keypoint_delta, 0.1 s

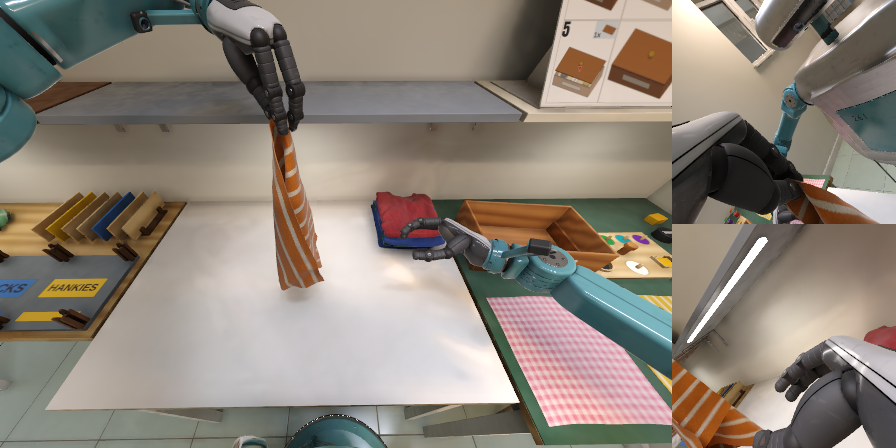R 156 353 290, -97 14 -18, -18 0 98, 44, tips 15 17 124, 21 76 125, 4 76 125. L -67 113 290, 28 93 -25, -69 37 62, 0, tips 15 -43 124, 22 -51 126, 5 -48 125. Base. Head 0 46. Camera 1338, 0 72 70, 100 0 0

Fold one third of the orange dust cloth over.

R500500500501500496499500505t500500500i500501500m500501500 L500500500497502503503499498t504471485i497522489m500511494 B500500500 E500499
